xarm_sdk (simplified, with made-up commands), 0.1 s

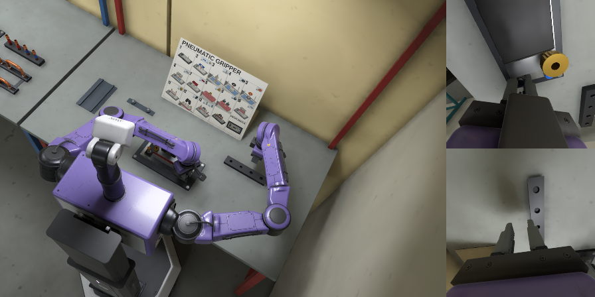R 521 -359 83, 0 0 -100, -100 6 0, 30. L 330 -124 47, 0 0 -100, 82 -57 0, 17. Base. Camera -275 -341 1547, 46 8 -88, 40 -91 13
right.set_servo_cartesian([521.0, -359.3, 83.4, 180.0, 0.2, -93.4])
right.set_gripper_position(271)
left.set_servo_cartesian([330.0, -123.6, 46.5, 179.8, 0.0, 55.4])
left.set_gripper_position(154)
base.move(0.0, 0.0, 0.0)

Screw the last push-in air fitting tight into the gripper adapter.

right.set_servo_cartesian([521.4, -358.8, 83.4, 179.9, 0.1, -93.4])
left.set_servo_cartesian([330.8, -122.6, 46.5, 179.8, 0.0, 61.8])
left.set_gripper_position(0)
